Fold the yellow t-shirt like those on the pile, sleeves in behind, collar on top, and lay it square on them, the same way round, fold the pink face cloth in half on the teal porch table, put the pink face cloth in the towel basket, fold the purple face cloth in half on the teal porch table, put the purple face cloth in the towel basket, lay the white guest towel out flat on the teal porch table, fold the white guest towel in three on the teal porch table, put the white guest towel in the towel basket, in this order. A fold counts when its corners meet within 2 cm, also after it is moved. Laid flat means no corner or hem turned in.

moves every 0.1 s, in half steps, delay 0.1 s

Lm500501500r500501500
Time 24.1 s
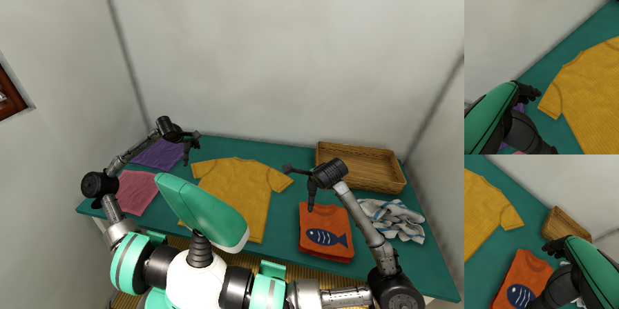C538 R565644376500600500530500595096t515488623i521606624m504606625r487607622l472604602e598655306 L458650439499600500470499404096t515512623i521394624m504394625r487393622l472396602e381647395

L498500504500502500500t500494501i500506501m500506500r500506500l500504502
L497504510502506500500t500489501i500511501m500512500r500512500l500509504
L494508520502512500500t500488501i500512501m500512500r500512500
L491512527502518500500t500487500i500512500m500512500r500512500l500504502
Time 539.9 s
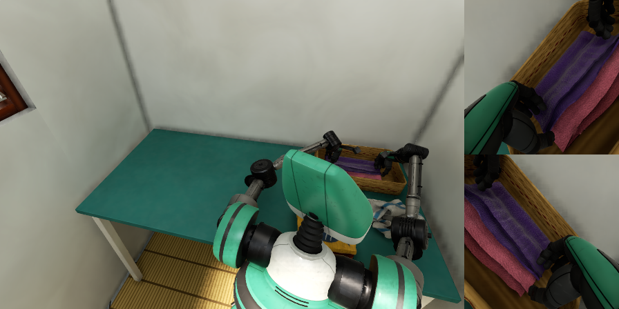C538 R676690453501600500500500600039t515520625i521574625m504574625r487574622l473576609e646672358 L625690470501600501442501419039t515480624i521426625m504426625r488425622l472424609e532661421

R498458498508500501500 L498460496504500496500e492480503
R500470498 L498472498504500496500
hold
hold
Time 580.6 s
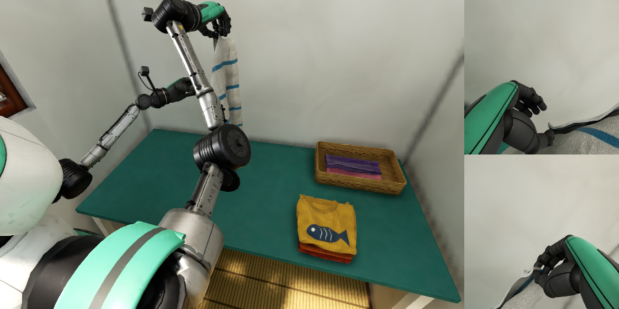C538 R492537444532577556539436566000t518546622i522561626m504557624r488553622l473555609e498573344 L478581456600500493493501400037t515479624i521427625m504426625r488426622l473424609e381615372

L518500500498506500500e501480510
L510500501500504500500e499486506
hold
hold
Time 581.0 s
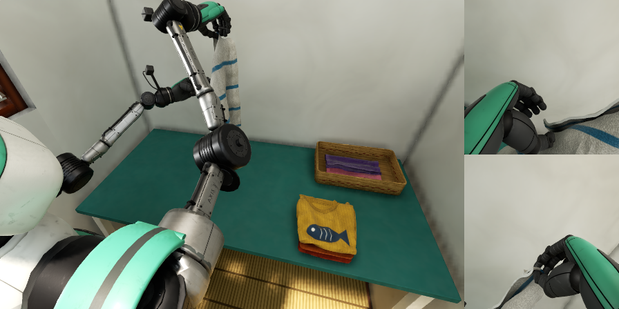C538 R492537444532577556539436566000t518546622i522561626m504557624r488553622l473555609e498573344 L481581456599500489489501401038t515480624i521427625m504426625r488426622l473424609e381611374

hold
hold
hold
hold
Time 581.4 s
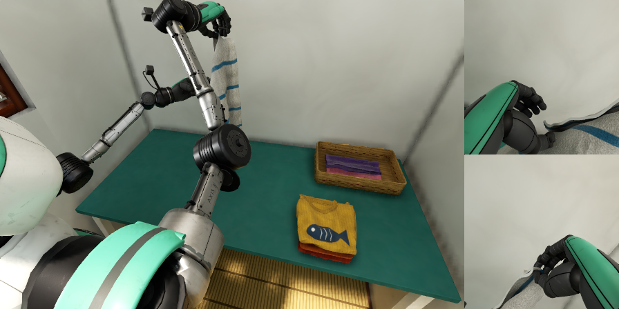C538 R492537444532577556539436566000t518546622i522561626m504557624r488553622l473555609e498573344 L481581456599500490490501401038t515480624i521427625m504426625r488426622l473424609e381612374

hold
hold
L500498498
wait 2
L504500500
L508500501
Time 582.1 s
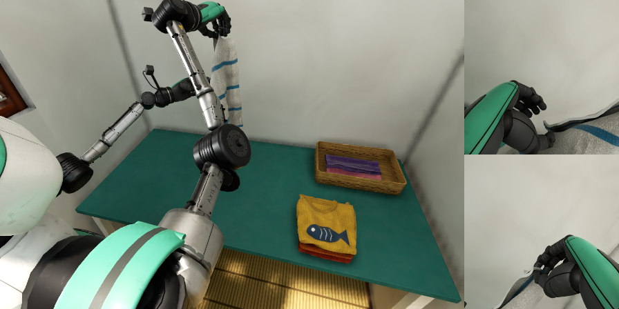C538 R492537444532577556539436566000t518546622i522561626m504557624r488553622l473555609e498573344 L481581456599500490490500401038t515480624i521427625m504426625r488426622l473424609e381611374

L512500499
L516498497
L520498498
L524500498498500502500
